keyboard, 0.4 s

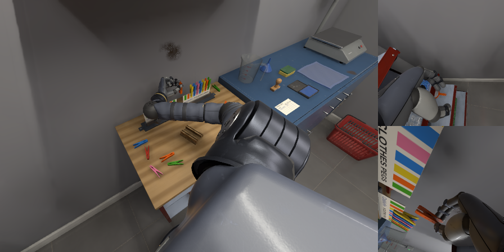R -47 482 637, 82 8 56, -56 -5 83, 8, tips 15 37 124, 23 61 125, 7 60 125, -10 42 56, -22 41 51. L -610 453 -108, 0 100 0, 93 0 -36, 36, tips 15 -21 124, 24 -72 125, 6 -73 125, -10 -40 66, -21 -39 60. Base. Head -58 52. Camera 664, 0 79 62, 100 0 0

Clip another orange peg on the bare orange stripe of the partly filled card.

R> d3 f4 w8 x8 thumb 0 -5 2 index 0 4 1 middle 0 2 1 L> x1
